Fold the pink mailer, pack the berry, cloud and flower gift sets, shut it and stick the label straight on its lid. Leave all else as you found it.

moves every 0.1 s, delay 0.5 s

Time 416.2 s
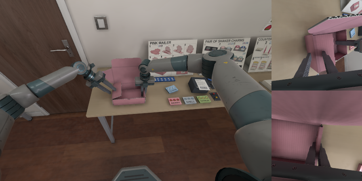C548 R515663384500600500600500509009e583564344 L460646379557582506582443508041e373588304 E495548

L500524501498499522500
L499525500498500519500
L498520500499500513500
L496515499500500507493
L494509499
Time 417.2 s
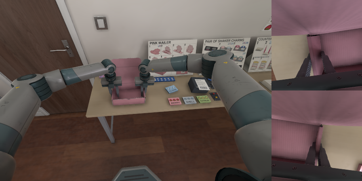C548 R514663384499600500600501509009e583564344 L461660379501600500600499509032e397579324 E495548

L496503500499500502490
L497504500499500502491
L497507500500500502492
L496511500
L497514500500500501497
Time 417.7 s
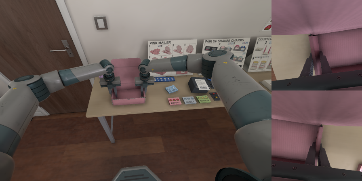C548 R514663384499600500600501510009e583564344 L459660379502600501600498509019e395579323 E495548

L497517499
L496518499
L496518499
hold
L497513499
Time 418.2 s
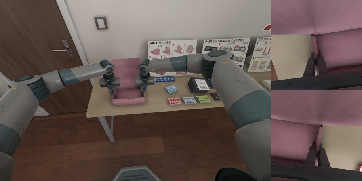C548 R514663385499600500600500510009e583564345 L458660379500600501600500509009e395579323 E495548

hold
hold
R499506499500499500517 L499506499499500500517e502500501
R499498499 L501498499e502494503
R496478498 L506477499
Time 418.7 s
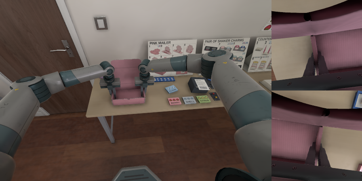C548 R514663385499600500600501510009e582564345 L458663379500600501600500509009e396580323 E495548

R497455498500500500500 L505455499
R500441498 L502440499
R499443496 L502443497
R491462496 L510462498
R483481497 L517481501
R484499498 L516499502
